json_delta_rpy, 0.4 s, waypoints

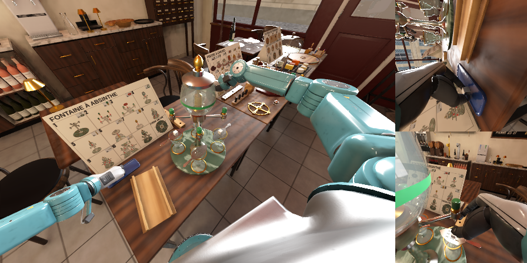R 593 -266 199, -19 55 -81, 94 35 2, 12, tips 15 28 124, 15 66 126, 6 44 74. L 539 168 19, 65 15 -74, -23 97 0, 4, tips 15 -31 124, 16 -58 126, 7 -43 71. Base. Camera 149 -36 573, 60 -30 -74, -45 -89 0

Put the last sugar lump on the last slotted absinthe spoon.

{"right": {"grip": 0.13, "thumb": {"thumb_x": -0.2, "thumb_y": -0.3, "thumb_z": 0.0}, "index": {"index_x": -0.2, "index_y": -0.2, "index_z": 0.0}, "middle": {"middle_x": -0.1, "middle_y": 0.1, "middle_z": 0.2}}, "left": {"position": {"x": 0.0, "y": 0.0, "z": 6.0}, "grip": 0.00, "thumb": {"thumb_x": 0.2, "thumb_y": -7.3, "thumb_z": -1.8}, "index": {"index_x": 1.0, "index_y": 6.4, "index_z": -2.2}, "middle": {"middle_x": 0.0, "middle_y": -0.1, "middle_z": -5.0}}, "base": {"forward": 0.3, "left": -0.1, "turn_left": 0.0}}
